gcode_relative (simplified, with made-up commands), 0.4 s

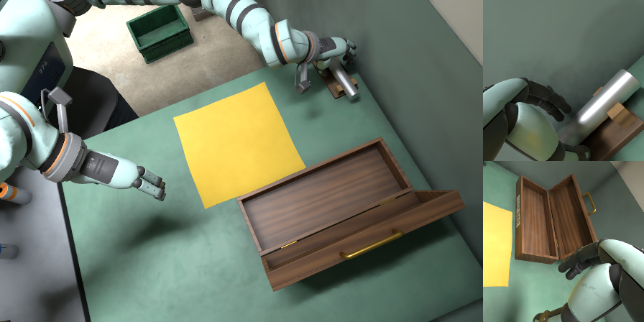R 552 -161 208, 0 0 -100, 100 0 0, 55, tips 13 5 104, 18 73 105, 3 73 105. L 802 254 38, 19 18 -96, -71 -65 -26, 42, tips 13 -12 104, 20 -67 105, 5 -67 105. Base. Camera 796 -227 700, -19 28 -94, 95 31 -10

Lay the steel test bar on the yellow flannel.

T1 G91 G1 X0.0 Y0.0 Z0.0 A0.0 B0.0 C0.0 S32.0
T1 M100 (thumb) 0.4 11.5 -1.5
T1 M100 (index) 0.0 -8.2 -1.0
T1 M100 (middle) 0.0 -5.8 -0.9
T2 G91 G1 X-0.1 Y0.5 Z-7.4 A0.0 B0.0 C0.0 S42.1
